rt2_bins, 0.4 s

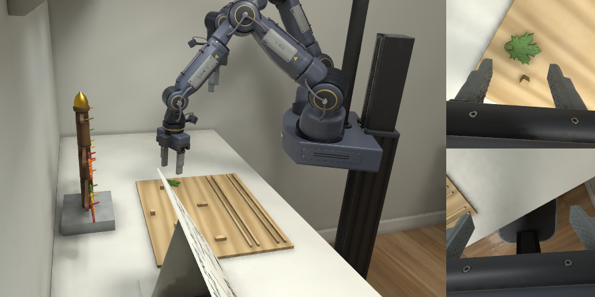R 446 3 286, 0 0 -100, 0 -100 0, 110. L 527 295 73, 3 -1 -100, -80 60 -3, 63. Base. Camera 252 1440 591, 9 -93 -36, -99 -12 6

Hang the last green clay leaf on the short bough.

0 128 128 128 128 128 128 0 126 126 115 128 132 126 110 128 128 128
